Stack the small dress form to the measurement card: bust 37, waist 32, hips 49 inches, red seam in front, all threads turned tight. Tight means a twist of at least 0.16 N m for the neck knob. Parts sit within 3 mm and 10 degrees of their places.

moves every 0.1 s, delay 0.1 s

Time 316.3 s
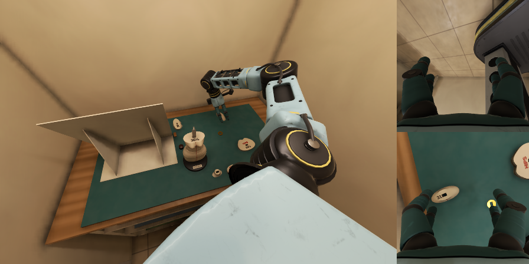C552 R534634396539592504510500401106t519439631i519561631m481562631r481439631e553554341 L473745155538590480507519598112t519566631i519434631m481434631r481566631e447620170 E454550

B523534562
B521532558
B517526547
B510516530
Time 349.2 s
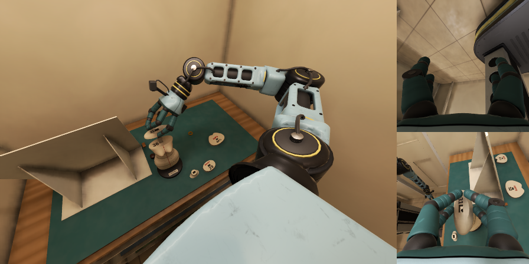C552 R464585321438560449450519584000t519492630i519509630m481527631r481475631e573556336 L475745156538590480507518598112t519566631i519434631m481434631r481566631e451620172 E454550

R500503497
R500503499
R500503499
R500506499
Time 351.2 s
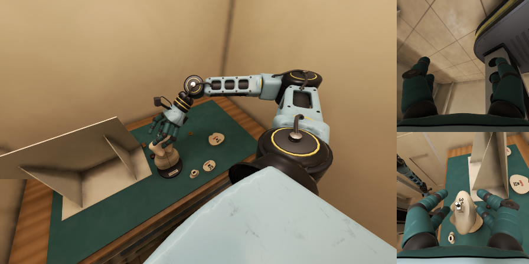C552 R464598321438560449450519584053t519465631i519534631m481535631r481465631e573557336 L475746156538590480507518598112t519566631i519434631m481434631r481566631e451620173 E454550

hold
R505496501
R512489506
R523480512t500505500i500495500m500495500r500505500
R533471518
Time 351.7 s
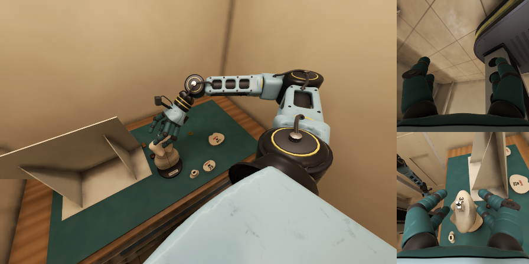C552 R466596322438560449450519584053t519465631i519535631m481535631r481466631e576556334 L475746156539590480507519598112t519566631i519434631m481434631r481566631e452620173 E454550

R543472521501499498500t500505500i500495500m500495500r500505500
R551481523503497496500t500503499i500495499m500495499r500505499
R553499516505495493500t500501500i500499500m500499500r500501500
R549519504508493490500m500499500
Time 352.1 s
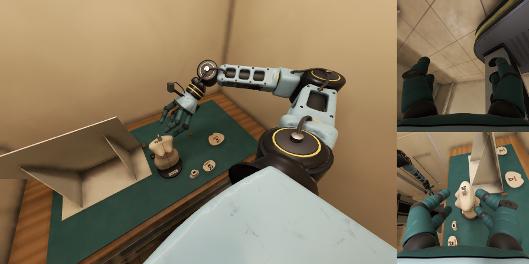C552 R479588329440563450449518584041t519471631i519529631m481529631r481471631e584553328 L475746156538590480507518598112t519566631i519434631m481434631r481566631e451620173 E454550

R539537490510492488500
R527548478512491487500
R516555470512491488500
R508556466511492489500
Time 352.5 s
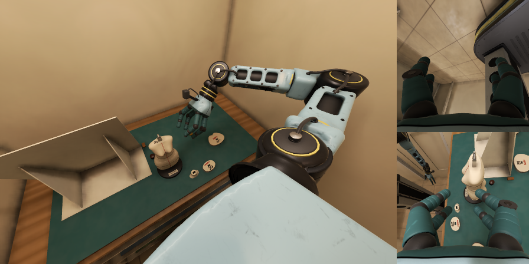C552 R492600327453574453444516581043t519471631i519529631m481529631r481471631e588552324 L475746156538590480507518598112t519566631i519434631m481434631r481566631e451620173 E454550

R503557465511493489500
R501557465511493490500
R499556468510494491500
R498554472509494492500
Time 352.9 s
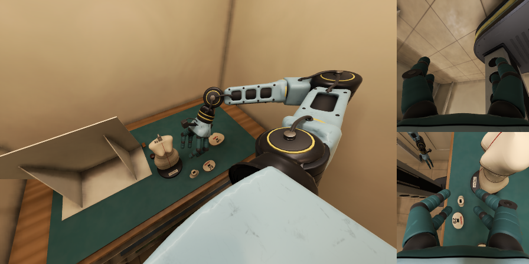C552 R494619316466585459439513578043t519471631i519529631m481529631r481471631e585554327 L475746156538590480507518598112t519566631i519434631m481434631r481566631e451620173 E454550

R498548478508495493500
R498539485507496495500
R499527491505498497500
R500515495503499498500
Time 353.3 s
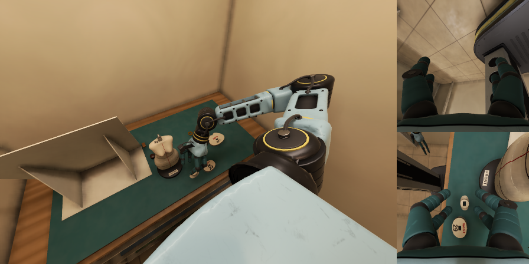C552 R493634310474590465436511576043t519471631i519529631m481529631r481471631e579559332 L475746156538590480507518598112t519566631i519434631m481434631r481566631e451620173 E454550

hold
hold
hold
hold
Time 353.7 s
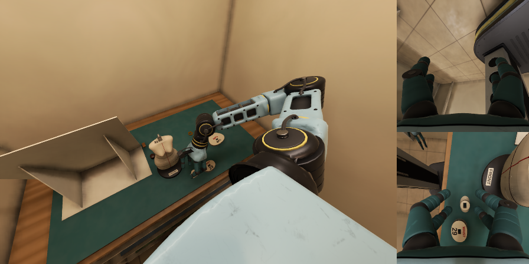C552 R493637309475591466436510576043t519471631i519529631m481529631r481471631e578560332 L475746156538590480507518598112t519566631i519434631m481434631r481566631e451620173 E454550

hold
R500500500
R500500501
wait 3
R500508499
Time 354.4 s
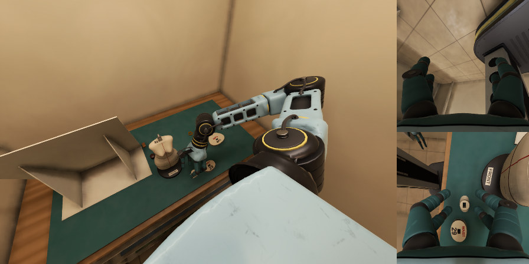C552 R493637309475591466436510576043t519471631i519529631m481529631r481471631e578560332 L475746156538590480507518598112t519566631i519434631m481434631r481566631e451620173 E454550

R500517498
R500526498
R500529498
R500527499e491508505
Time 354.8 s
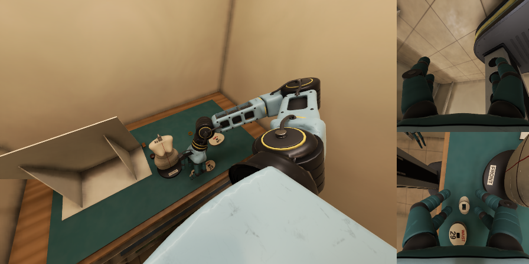C552 R493644309475591466436511576043t519471631i519529631m481529631r481471631e576563333 L475746156538590480507518598112t519566631i519434631m481434631r481566631e451620173 E454550

R500522499t500506500i500494500m500495500r500506500e492505505
R500515499t500502500i500497500m500498500r500503500
Rt500505499i500492499m500492499r500508499
R500503499t500505500i500495500m500496500r500505500
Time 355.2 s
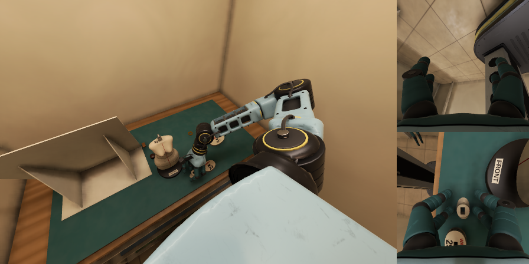C552 R493650309475591466435510576036t519474631i519526631m481526631r481474631e574564334 L475745156538590480507518598112t519566631i519434631m481434631r481566631e451620173 E454550

Ri500495500m500496500r500505500
Rt500504500i500496500m500496500r500504500
Rt500503500
R501501499t500503499i500496499m500496499r500504499
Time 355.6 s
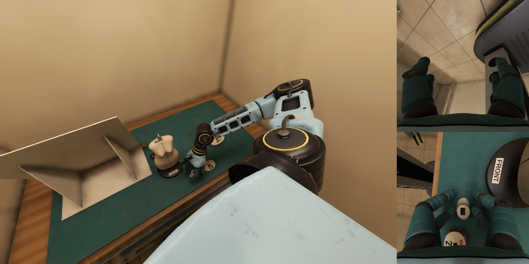C552 R493650309475591467435510576025t519479631i519520631m481522631r481480631e574564334 L475745156538590480507518598112t519566631i519434631m481434631r481566631e451620173 E454550

R501500499t500506498i500491497m500491498r500509497
R501499499t500508497i500488496m500487496r500513496
R501496499t500506498
R500492500t500496502i500506502m500498501r500498501
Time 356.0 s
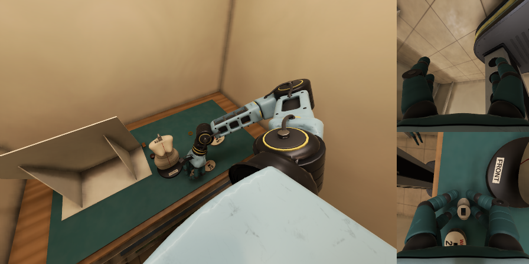C552 R493650309475591467436510576006t519487628i519510628m481521630r481483630e574564334 L475745156538590480507518598112t519566631i519434631m481434631r481566631e451620173 E454550

R500488500
R500487499i500509503
R500487499m500497500
R500490499t500499500
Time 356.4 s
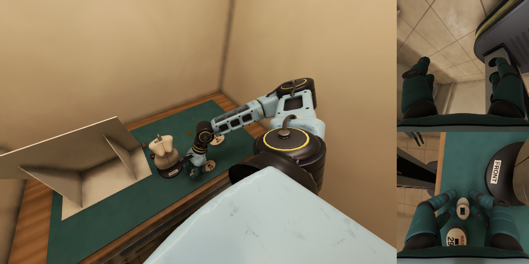C552 R493646309475591467436510576020t519482631i519518631m481521632r481480631e575563334 L475745156538590480507518598112t519566631i519434631m481434631r481566631e451620173 E454550

Rm500497499r500501500
hold
Rm500497499r500502500
hold
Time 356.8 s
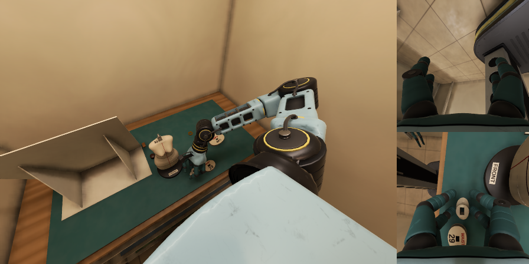C552 R493645309475591467436510576021t519481631i519519631m481519631r481479632e576562334 L475745156538590480507518598112t519566631i519434631m481434631r481566631e451620173 E454550

Rr500503499
R500494499r500504499
R500484499
R500476500r500504499
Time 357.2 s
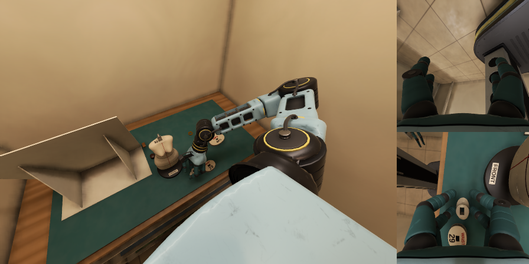C552 R493644309475591467436510576021t519481631i519519631m481519631r481479632e576562333 L475745156538590480507518598112t519566631i519434631m481434631r481566631e451620173 E454550

R500473499
R500478500
R500487499m500497499r500505498
hold
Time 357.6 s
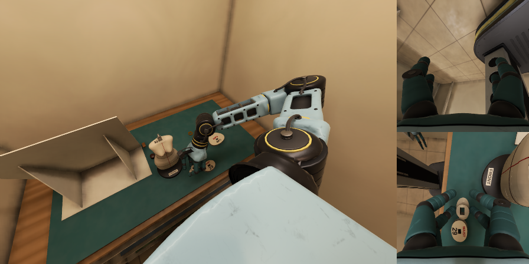C552 R493636309475591467436510576021t519481631i519519631m481519631r481480632e578560332 L475745156538590480507518598112t519566631i519434631m481434631r481566631e451620173 E454550

R500498499
hold
Rm500496499
R500499500
R498494502500504500500
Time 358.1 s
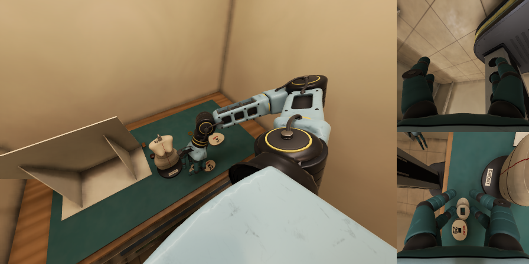C552 R493635309475591466436510576021t519481631i519519631m481520631r481481631e578559332 L475745156538590480507518598112t519566631i519434631m481434631r481566631e451620173 E454550

R496487504500509500500r500505499
R494477508500516500500
R494469512500520500500m500495498
R494462516500524500500
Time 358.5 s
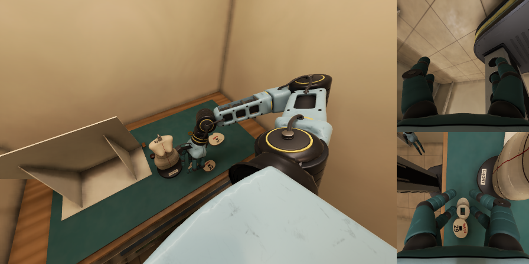C552 R492631311472591469444510582021t519481631i519519631m481520631r481481631e580558331 L475745156538590480507518598112t519566631i519434631m481434631r481566631e451620173 E454550

R494457518500525500500
R495455519500526500500m500495499
R495455519500526500500
R495455519500526501500m500494499
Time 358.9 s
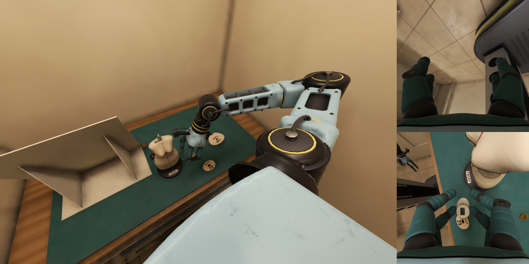C552 R490617317465591478469510594021t519481631i519519631m481520631r481481631e584554328 L475745156538590480507518598112t519566631i519434631m481434631r481566631e451620173 E454550

R495456519500526501500
R496457519500525500500
R495459517500525500500
R495460517500525500500
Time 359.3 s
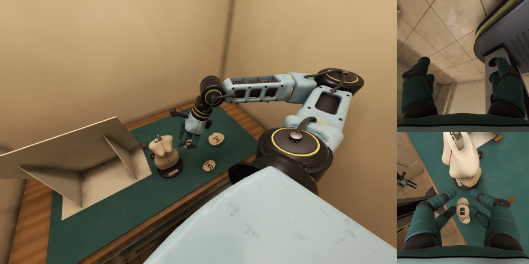C552 R488602324459591491500510599021t519481631i519519631m481520631r481480631e586552326 L475745156538590480507518598112t519566631i519434631m481434631r481566631e451620173 E454550

R495462516500526500500
R495463515500526500500
R495465514500526500500r500506499
R495467513500526500500m500494498
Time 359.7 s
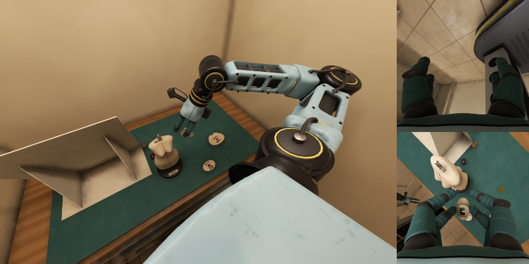C552 R486590330459591502529510595021t519481631i519519631m481520631r481480631e584551328 L475745156538590480507518598112t519566631i519434631m481434631r481566631e451620173 E454550

R495469512500526500500
R495471510500526501500
R495473509500526501500m500494498r500506498
R495475508500526500500
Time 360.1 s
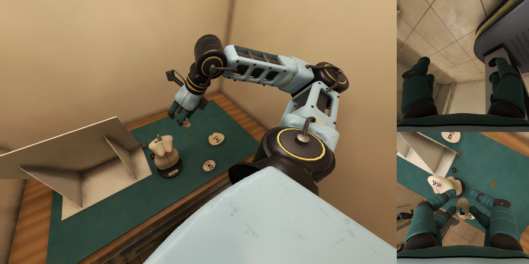C552 R485580334461591514555511583022t519481631i519519631m481519631r481480632e580551331 L475745156538590480507518598112t519566631i519434631m481434631r481566631e451620173 E454550

R495477507500525500500
R495479506500525500500e475494515
R494481505501526500500e474492514 Le501500501
R494483503501526500500r500507498
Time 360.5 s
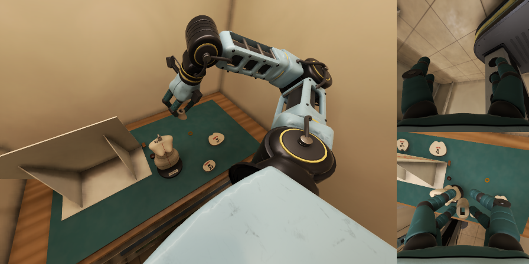C552 R483573336466591524576511564022t519481631i519519631m481519631r481480631e572550336 L475746156538590480507518598112t519566631i519434631m481434631r481566631e451620173 E454550

R494485502501526500500
R494487501500526500500
R494488500500526500500
R494491498500526500500
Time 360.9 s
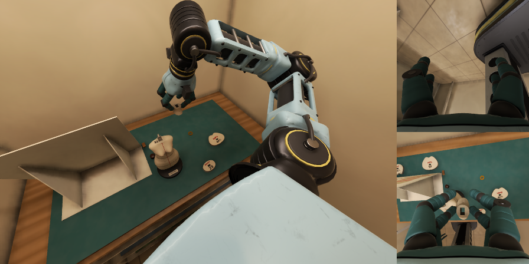C552 R482569337475591533591511540022t519481631i519519631m481519631r481480631e563548340 L475745156538590480507518598112t519566631i519434631m481434631r481566631e451620173 E454550

R494493497500525500500
R493496495500525500500m500493498r500507497e471488506
R493498494500525500500e473482503
R493499493500526500500e476477501
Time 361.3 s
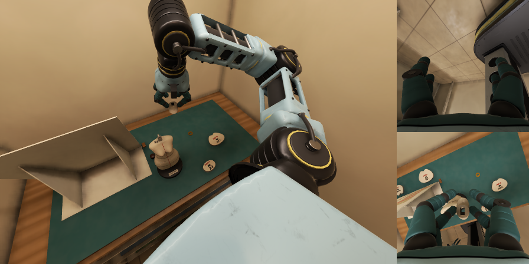C552 R480567337485591538599511513022t519481631i519519631m481519631r481481631e554545342 L475745156538590480507519598112t519566631i519434631m481434631r481566631e451620173 E454550

R493501492500526500500e477475499
R493503491500526500500r500507498e478474498
R492506490500526500500e478473496 Le500500500
R492508489500526500500e478473495
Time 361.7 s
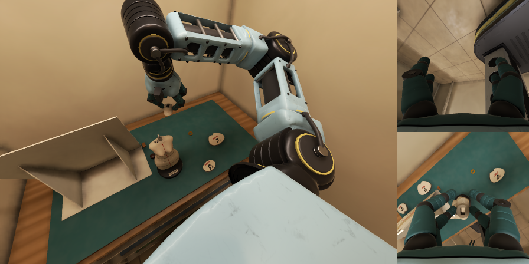C552 R477568334497591541598510484022t519481631i519519631m481519631r481481631e546537342 L475746156539590480507518598112t519566631i519434631m481434631r481566631e452620173 E454550

R492510488500526500500e478473493
R492511487500525500500e478473491
R492513486500525500500e477473490
R493515486500525500500e477473488
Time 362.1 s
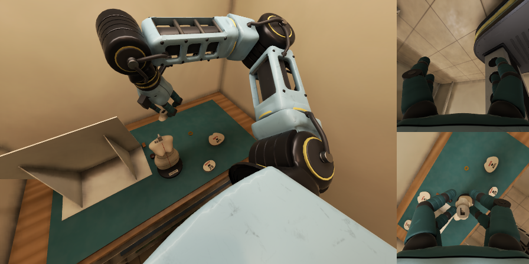C552 R475571331508591541591510460022t519481631i519519631m481519631r481481631e541530340 L475745156539590480507519598112t519566631i519434631m481434631r481566631e451620173 E454550

R493517485500526500500e476474487
R493519485500526500500e475482489
R493519485500526500500r500508499e474490492
R494519486500525500500
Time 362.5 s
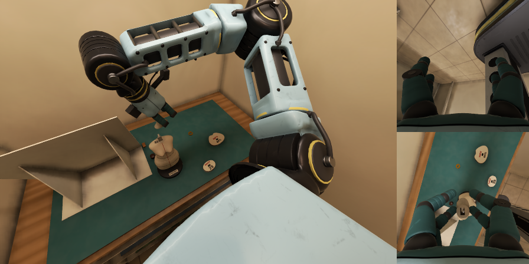C552 R472578326521591536574510433022t519481631i519519631m481519631r481481631e531521336 L475746156539590480507518598112t519566631i519434631m481434631r481566631e452620173 E454550

R495518487500523500500
R497515491500519501500
R499511493500514501500
R500505496500509501500
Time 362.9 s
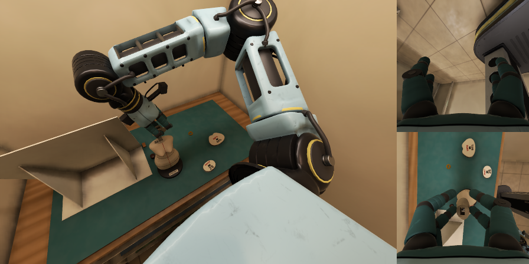C552 R471583322528591531556510418022t519481631i519519631m481519631r481481632e525522335 L475746156539590480507518598112t519566631i519434631m481434631r481566631e452620173 E454550

R501502498m500492498
Rr500508497
hold
hold
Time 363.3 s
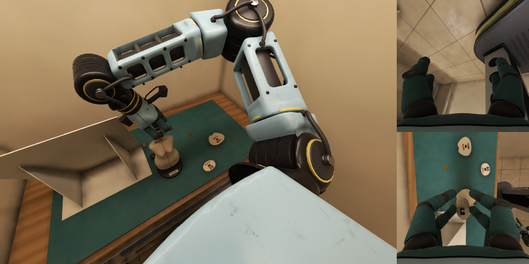C552 R471584322529591530553510416022t519481631i519519631m481520631r481481632e525522335 L475746156539590480507518598112t519566631i519434631m481434631r481566631e452620173 E454550

hold
hold
R502499499r500507497
hold
R502500499
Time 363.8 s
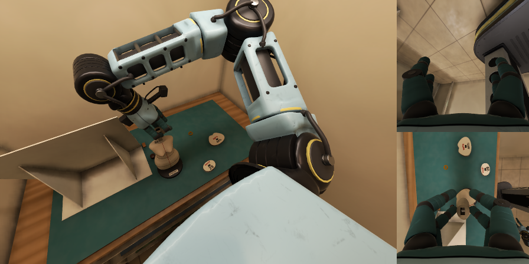C552 R471584322529591530553510416022t519481631i519519631m481520631r481481631e525522335 L475746156539590480507518598112t519566631i519434631m481434631r481566631e452620173 E454550

hold
hold
R499500500
R497500500500501500500
R497501500m500491497
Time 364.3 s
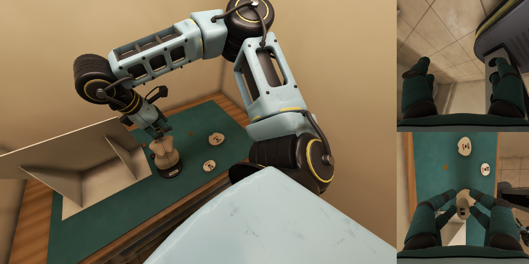C552 R471584322529591530553510416022t519481631i519519631m481519631r481481631e524522335 L475746156539590480507518598112t519566631i519434631m481434631r481566631e452620173 E454550

R498501500
R499502500500501500500r500508498
R500502500
R501503500
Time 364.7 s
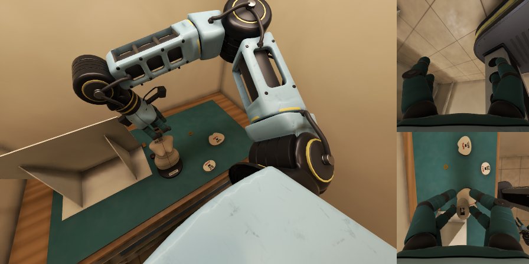C552 R470585322530591529552510415022t519481631i519519631m481519631r481480631e524523335 L475746156539590480507518598112t519566631i519434631m481434631r481566631e452620173 E454550

R501503500r500508498
R501506499
R501508499
R501511499
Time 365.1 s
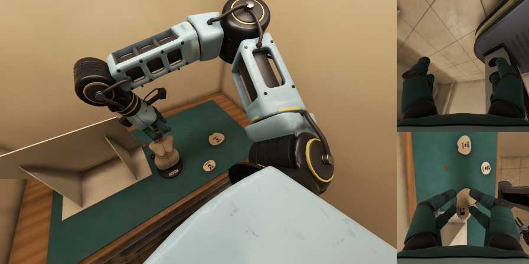C552 R470586322530591529552510415022t519481631i519519631m481519631r481480631e523523335 L475746156539590480507518598112t519566631i519434631m481434631r481566631e452620173 E454550

R501512500m500492498r500509498
R501512500
R501512500
R501514499
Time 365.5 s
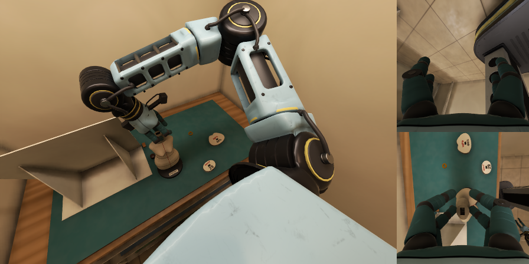C552 R470590322530591529552510415022t519481631i519519631m481519631r481481631e523524336 L475746156539590480507518598112t519566631i519434631m481434631r481566631e452620173 E454550

R501515499t500494500i500506500m500498498r500502498
R501511499t500490500i500510500m500503498r500497498
R501505499m500505498r500495498
Rm500506499r500494499
